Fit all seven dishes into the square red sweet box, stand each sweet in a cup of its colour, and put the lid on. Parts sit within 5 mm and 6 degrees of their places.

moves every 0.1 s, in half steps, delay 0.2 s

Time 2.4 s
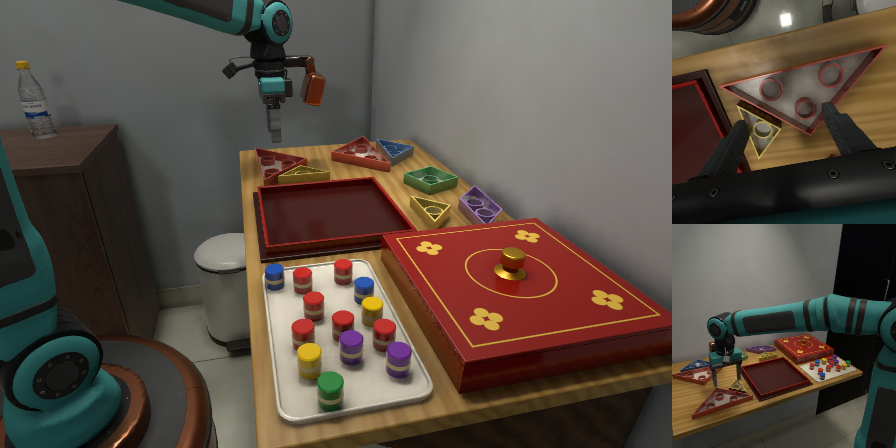C528 R463571488500600499476501597081

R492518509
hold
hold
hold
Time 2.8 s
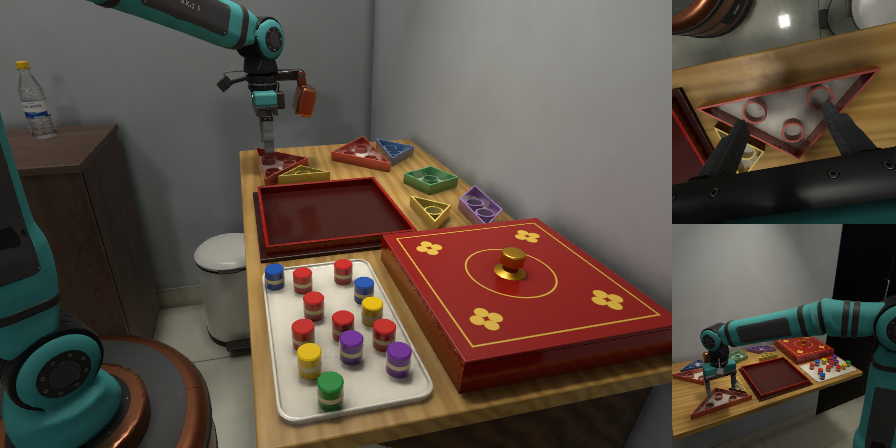C528 R459578493500600499475500597081

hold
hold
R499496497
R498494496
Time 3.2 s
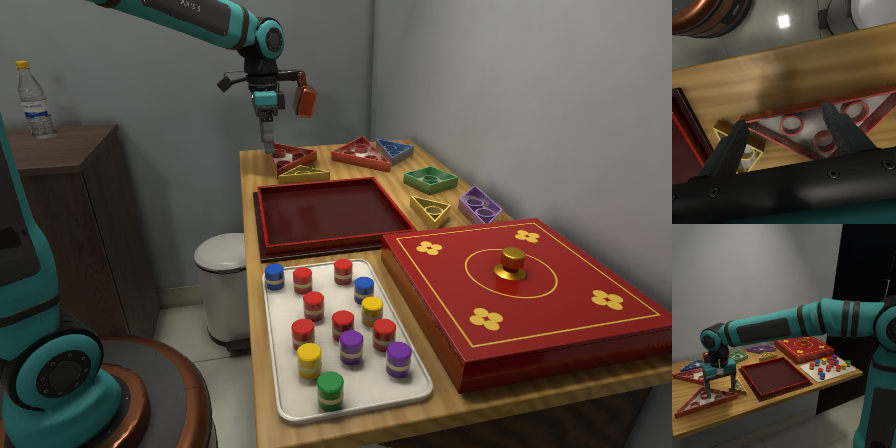C528 R459578493500600500475500597081

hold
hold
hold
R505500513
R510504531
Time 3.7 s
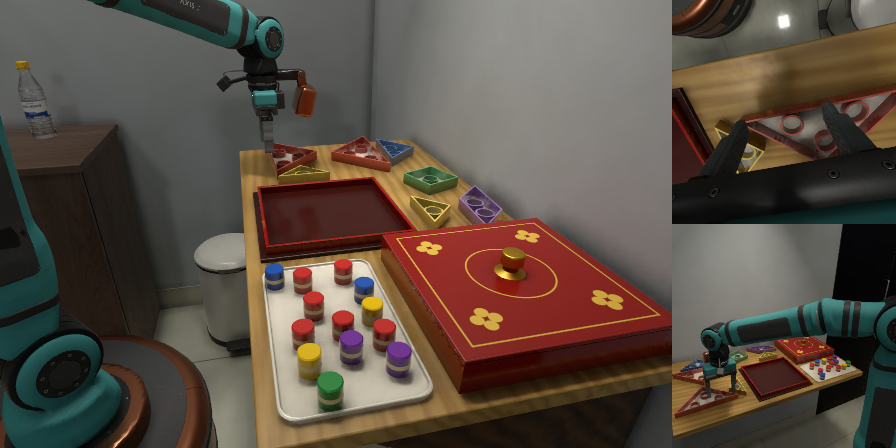C528 R459577493500600500475500597081

R520508552
R524510565
R523512559
R516510545
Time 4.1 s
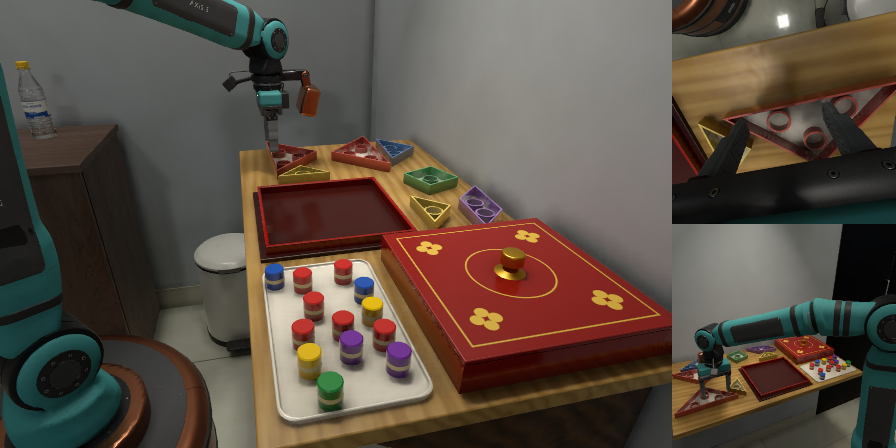C528 R462579499500600500475500597081

R509506523
hold
hold
hold
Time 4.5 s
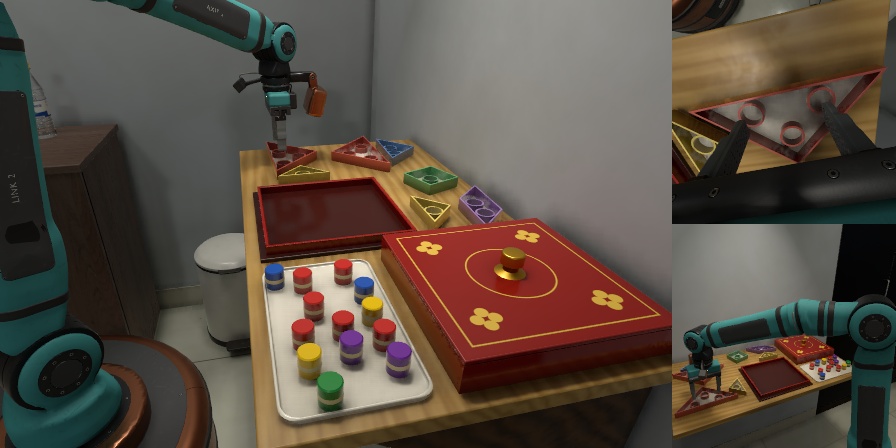C528 R465581507500600500475500597081

R498512499
R498528499
R498538499
R498538499
R498532496
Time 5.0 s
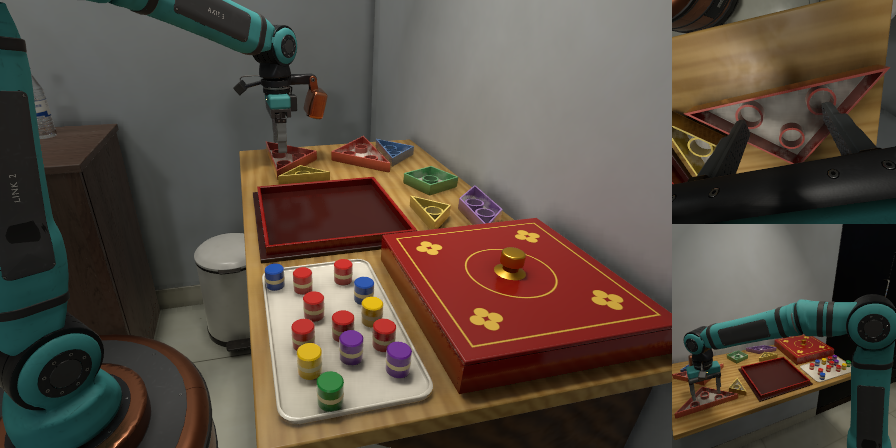C528 R465584507500600500475500597081

R498526496
R498514499
hold
hold
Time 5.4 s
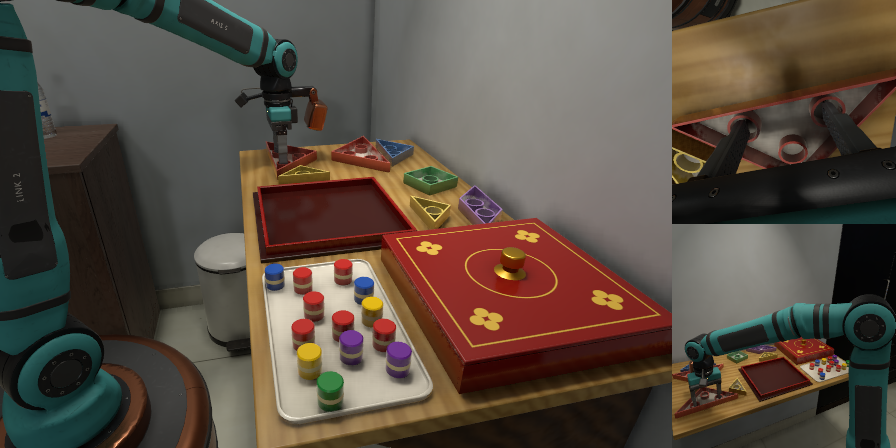C528 R465590507500600500475500597081

R499498497500500500482
hold
hold
hold
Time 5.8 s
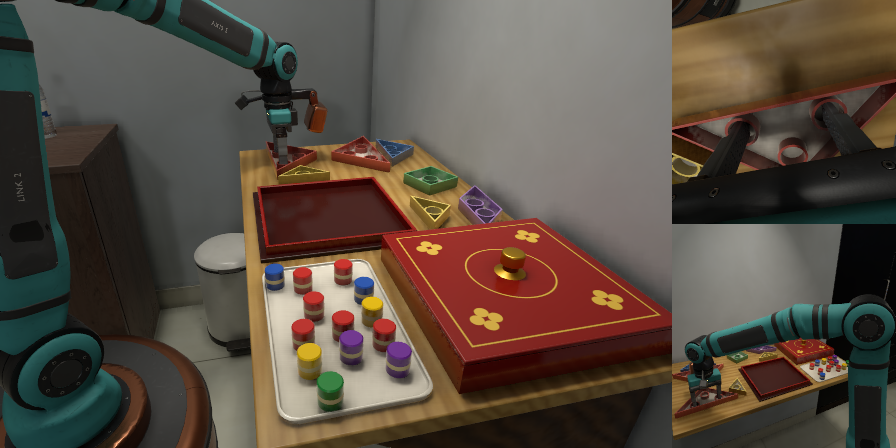C528 R465591507500600500475500597070

hold
R498498499501500498493
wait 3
R499476494500500500500
R500454486
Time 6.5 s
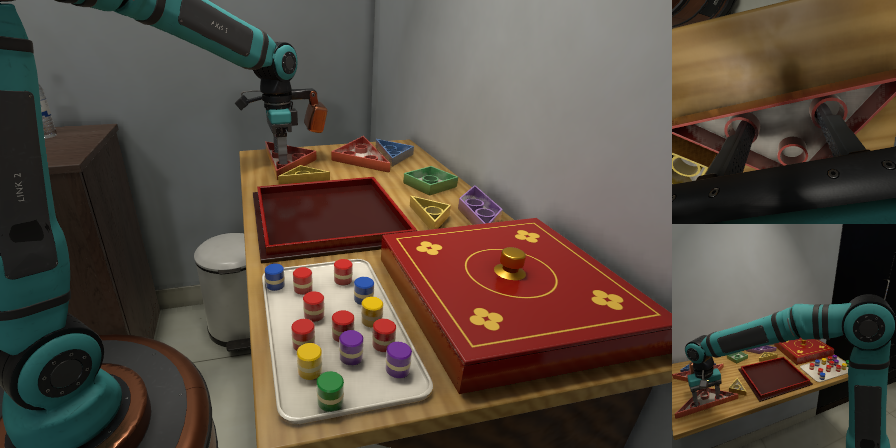C528 R465591507500600500475500597069

R502436458
R504432426
R508450396500502500500
R510470381
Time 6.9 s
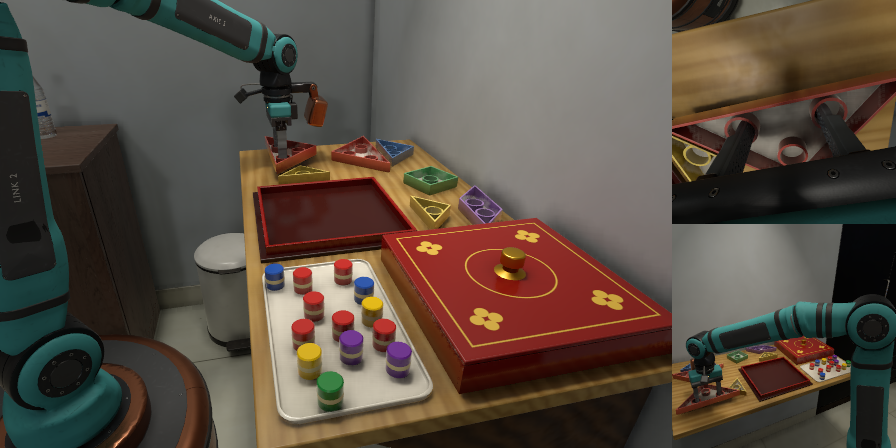C528 R465584503500600500475500597069

R510490374500502500500
R512494373
R512496373498502499500
R512496373498502499500
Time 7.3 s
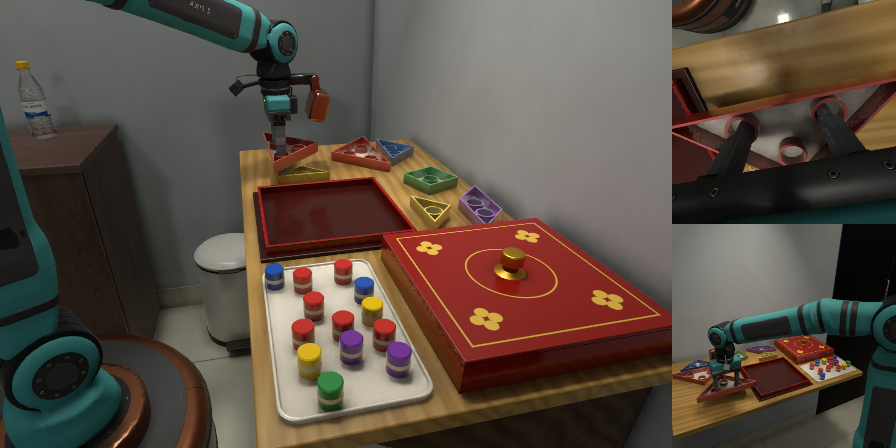C528 R467579482499600500476499597069

R512498373
R511498370
R511498370498502499500
R513496371
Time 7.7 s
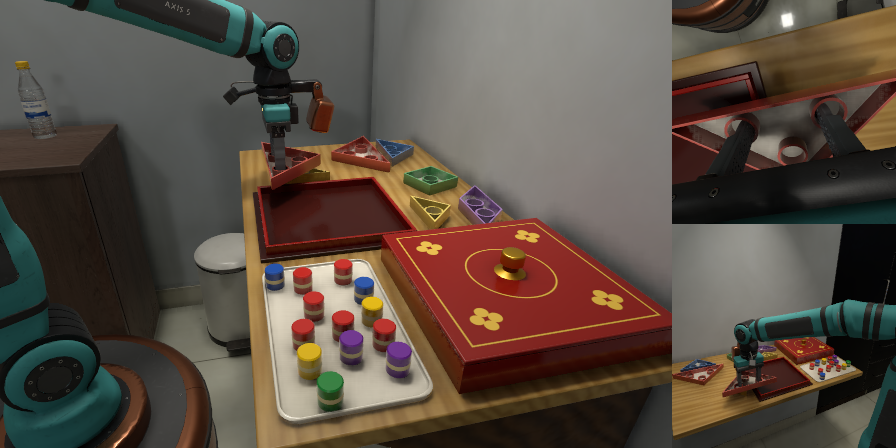C528 R469579459499600500477499597069

R512496375
R512500382498502499500
R509504405
R506508431
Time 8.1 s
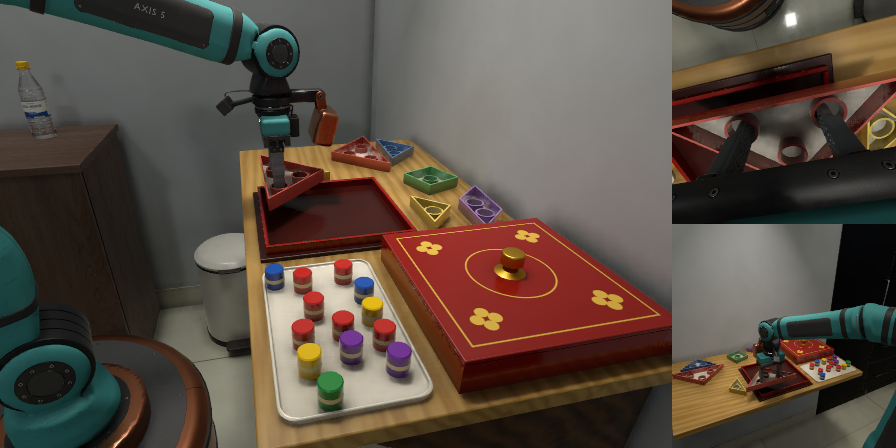C528 R471579437499600500478499598069

R503504463
hold
hold
R498498499
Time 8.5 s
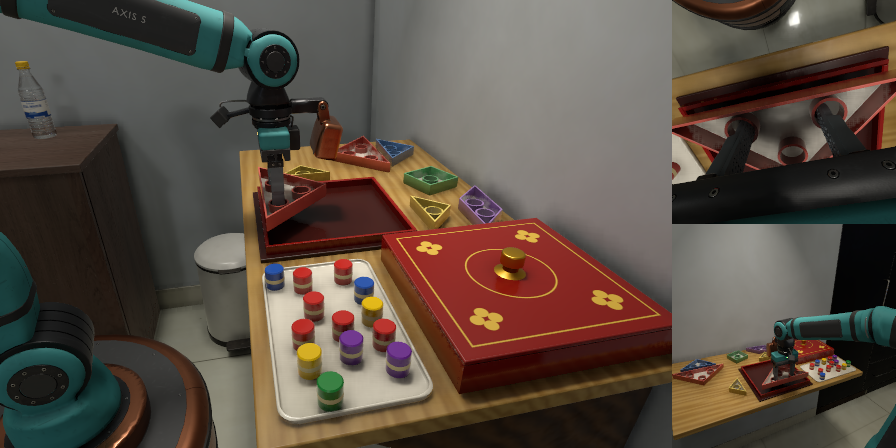C528 R473580425500600500479500598069

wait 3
R500498500
R502500501
R502502501
R500506500
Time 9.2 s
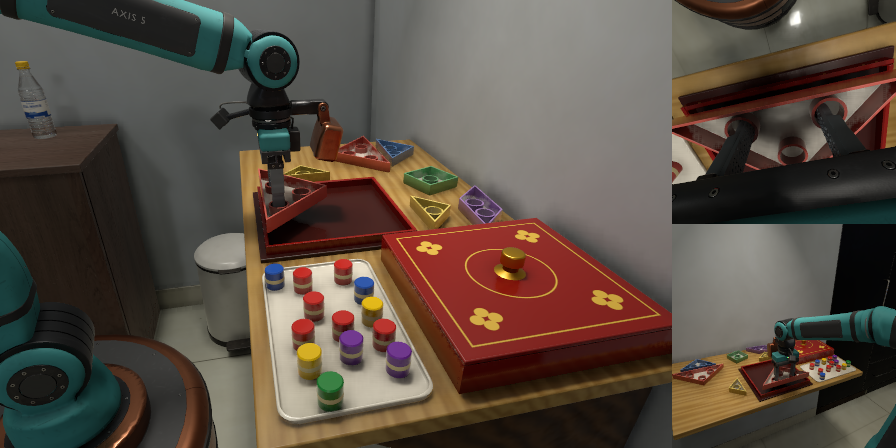C528 R473581425500600500479500598069

R498508499
R498508499
R497508501
R499508502
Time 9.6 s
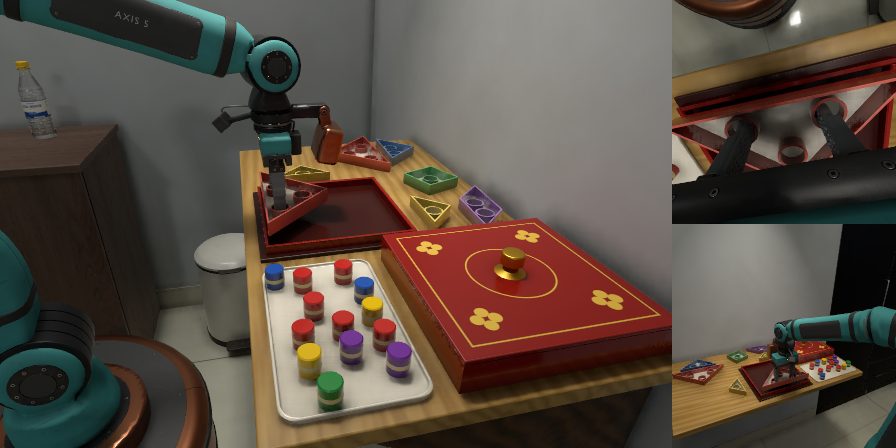C528 R473582425500600500479500598069

R500508500
R498508499
R498508499
R498508499
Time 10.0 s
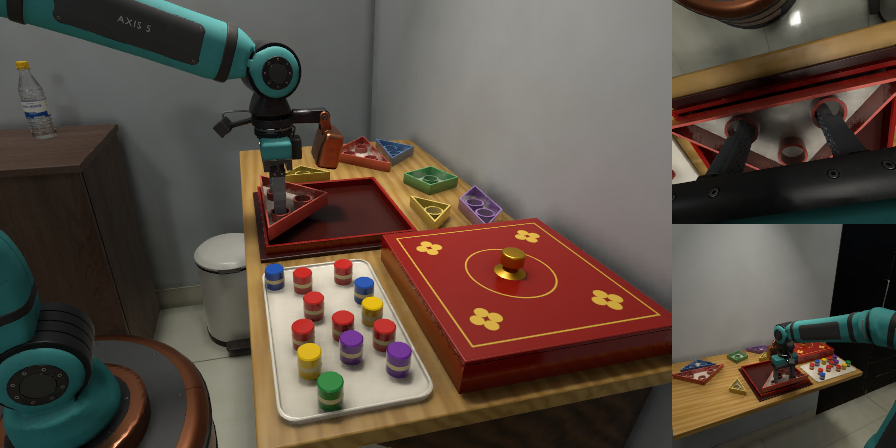C528 R473584426500600500479500598069

R498510499
R498510499
R497510501
R498508499
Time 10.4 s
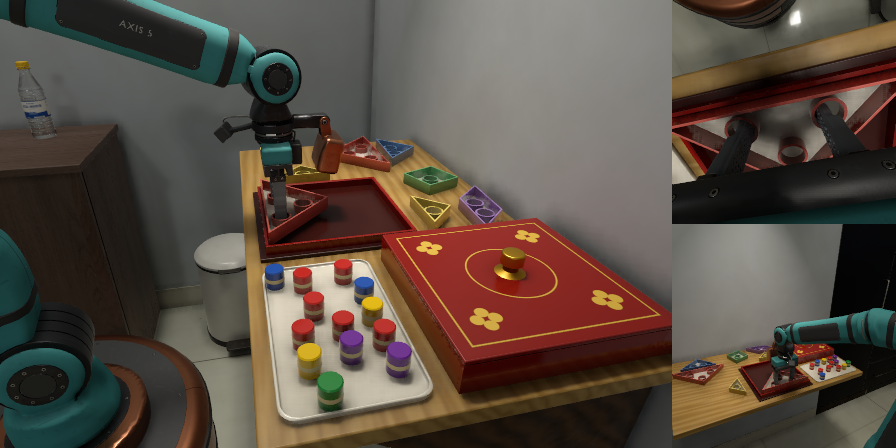C528 R473587425500600500479500598069

R498506499
hold
R498500499500500500511
hold
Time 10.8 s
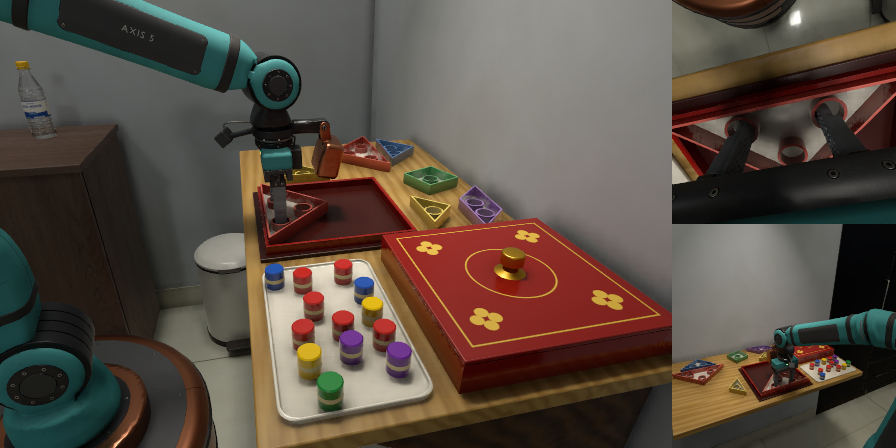C528 R473589425500600500479500598069

hold
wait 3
R497478501
R501458506
R513446531
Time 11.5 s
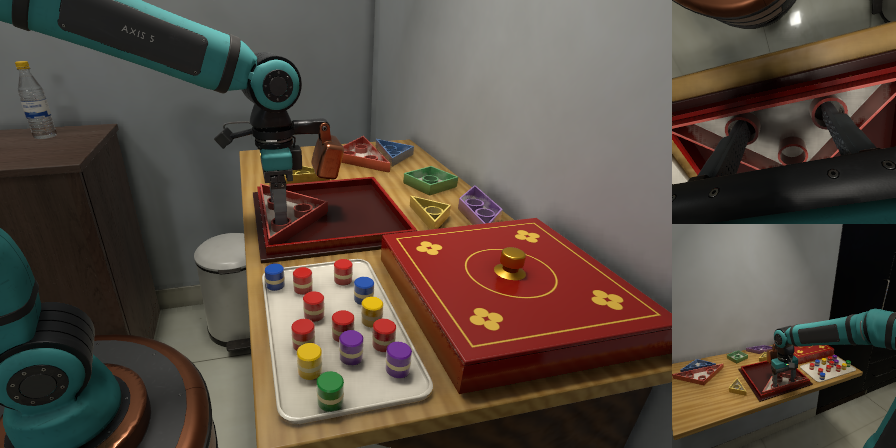C528 R473589425500600500479500598080

R529450561
R544466588
R551484602
R552494608
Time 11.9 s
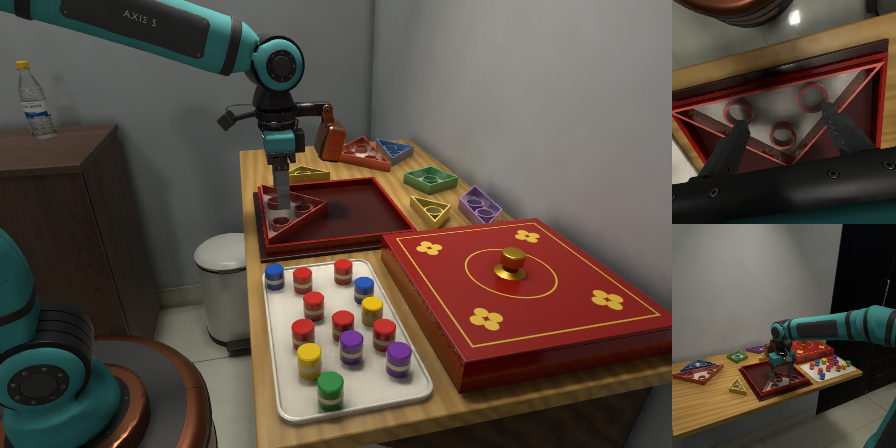C528 R475581430500600500479500598080

R553498611
R553498611
R553498611
R553498611
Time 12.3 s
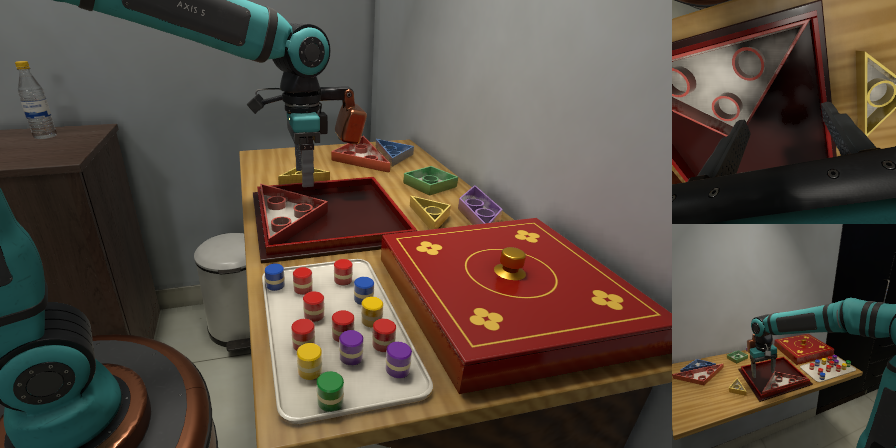C528 R486579452500600499479501598080

R553498611
R556498610
R554498609
R554498609
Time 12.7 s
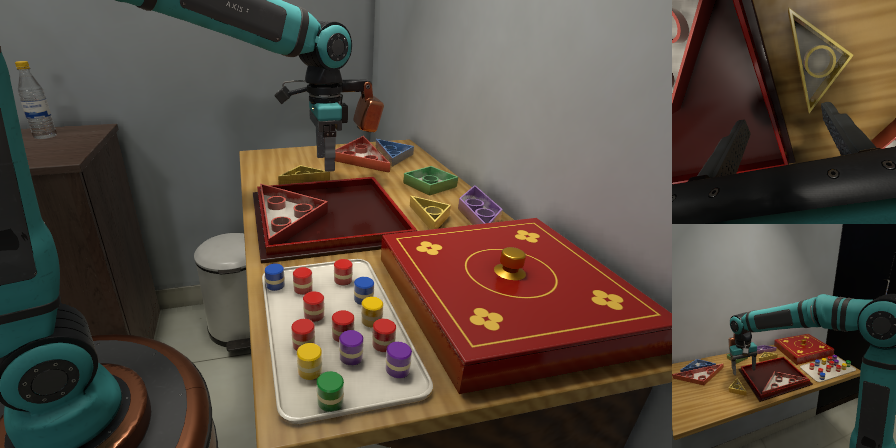C528 R495579469500600499479501598080

R554498609
R554498609
R554498609
R552498605
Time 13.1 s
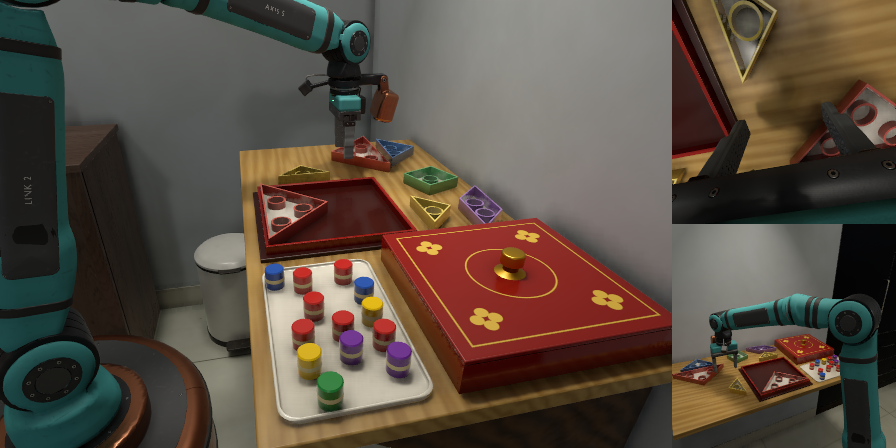C528 R507579492499600499479501598080

R549500599
R538506579
R526508554
R513506528
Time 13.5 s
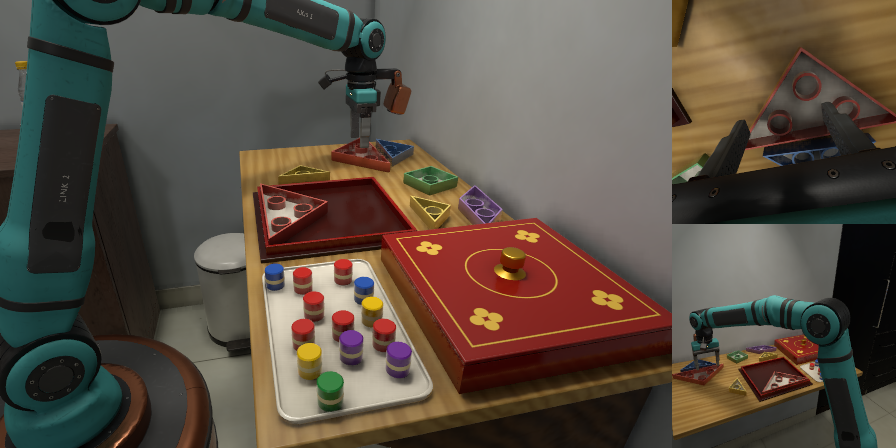C528 R516580511499600499479501598080

hold
hold
hold
R497512498
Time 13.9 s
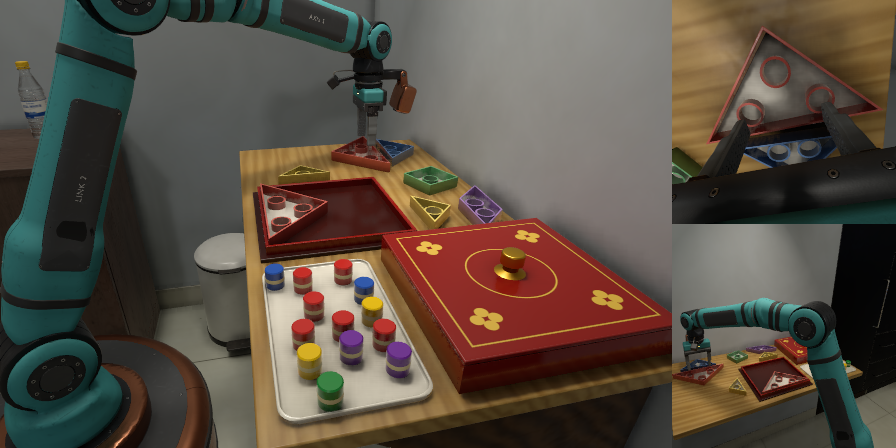C528 R519581516500600499479501598080

R498528496
R499538497
R499538497
R498532499
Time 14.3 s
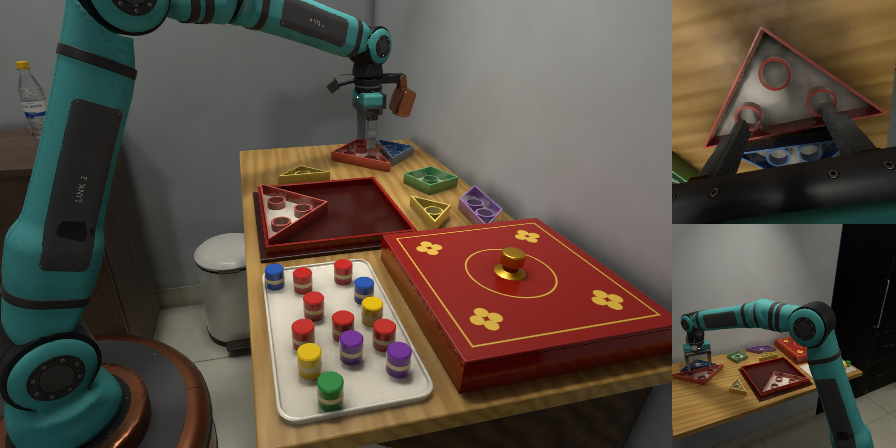C528 R519585516500600499479500598080

R497524498
R497514498
hold
hold
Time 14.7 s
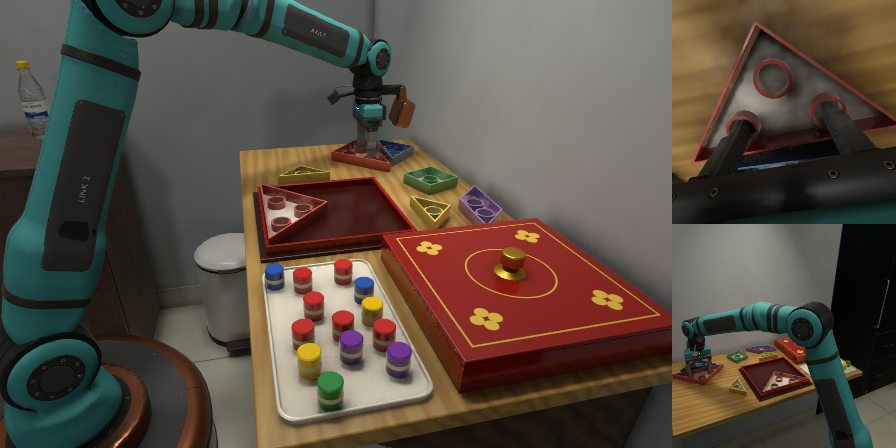C528 R519591516500600499479500598080

R498496499501500498482
hold
hold
hold
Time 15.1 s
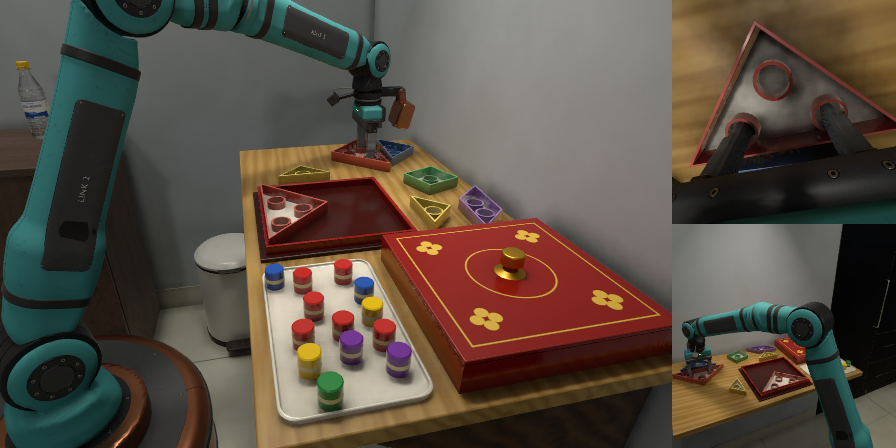C528 R519591516500600500479500598069

hold
R499496497500500500493
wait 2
R497474498
R496452492500496500500
R487432477500484500500
R480430458500472500500
R474450446500462500500
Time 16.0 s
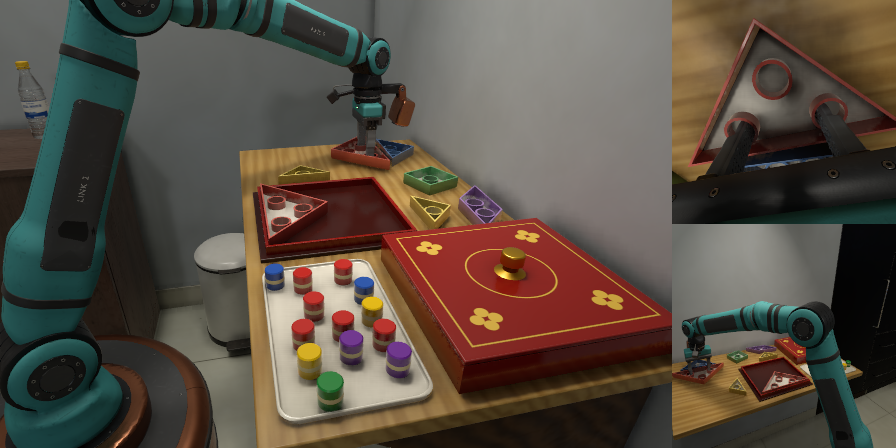C528 R519588516500600500478500598069

R471472439500458500500
R471490437500456500500
R472494435500456500500
R472494435500456500500
